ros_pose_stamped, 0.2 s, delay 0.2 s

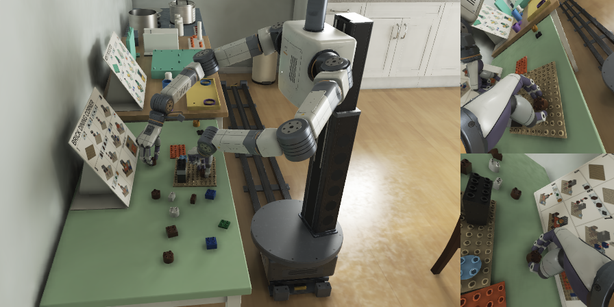R 670 -28 22, 0 0 -100, 73 68 0, 24, tips 15 26 124, 24 64 125, 7 66 125, -10 41 57, -21 40 52. L 496 107 27, 1 0 -100, -12 99 0, 34, tips 15 -21 124, 23 -69 125, 7 -70 125, -10 -43 56, -22 -42 51. Base. Camera 807 1355 918, -27 -80 -53, -95 30 3
right_pose: {position: {x: 0.6703, y: -0.0284, z: 0.0221}, orientation: {x: -0.398, y: -0.918, z: 0.000, w: 0.002}}
right_gripper: {position: 0.0239}
right_thumb: {thumb_x: 0.0153, thumb_y: 0.0262, thumb_z: 0.1244}
right_index: {index_x: 0.0238, index_y: 0.0644, index_z: 0.1255}
right_middle: {middle_x: 0.0066, middle_y: 0.0659, middle_z: 0.1249}
right_ring: {ring_x: -0.0103, ring_y: 0.0413, ring_z: 0.0565}
right_little: {little_x: -0.0215, little_y: 0.0402, little_z: 0.0518}
left_pose: {position: {x: 0.4963, y: 0.1073, z: 0.0274}, orientation: {x: -0.059, y: 0.998, z: -0.002, w: 0.003}}
left_gripper: {position: 0.0343}
left_thumb: {thumb_x: 0.0154, thumb_y: -0.0206, thumb_z: 0.1242}
left_index: {index_x: 0.0235, index_y: -0.0694, index_z: 0.1249}
left_middle: {middle_x: 0.0065, middle_y: -0.0705, middle_z: 0.1248}
left_ring: {ring_x: -0.0099, ring_y: -0.0426, ring_z: 0.0564}
left_little: {little_x: -0.0220, little_y: -0.0415, little_z: 0.0509}
base: {forward: 0.0000, left: 0.0000, turn_left: 0.000}

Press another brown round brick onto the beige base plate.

right_pose: {position: {x: 0.6705, y: -0.0283, z: 0.0214}, orientation: {x: -0.398, y: -0.918, z: 0.000, w: 0.002}}
right_gripper: {position: 0.0090}
right_thumb: {thumb_x: 0.0180, thumb_y: 0.0505, thumb_z: 0.1171}
right_index: {index_x: 0.0217, index_y: 0.0515, index_z: 0.1215}
right_middle: {middle_x: 0.0061, middle_y: 0.0550, middle_z: 0.1209}
right_ring: {ring_x: -0.0101, ring_y: 0.0433, ring_z: 0.0557}
right_little: {little_x: -0.0214, little_y: 0.0410, little_z: 0.0510}
left_pose: {position: {x: 0.4969, y: 0.1078, z: 0.0272}, orientation: {x: -0.059, y: 0.998, z: -0.002, w: 0.003}}
left_gripper: {position: 0.0531}
left_thumb: {thumb_x: 0.0154, thumb_y: -0.0130, thumb_z: 0.1243}
left_index: {index_x: 0.0235, index_y: -0.0812, index_z: 0.1249}
left_middle: {middle_x: 0.0066, middle_y: -0.0805, middle_z: 0.1248}
left_ring: {ring_x: -0.0098, ring_y: -0.0407, ring_z: 0.0639}
left_little: {little_x: -0.0210, little_y: -0.0395, little_z: 0.0559}
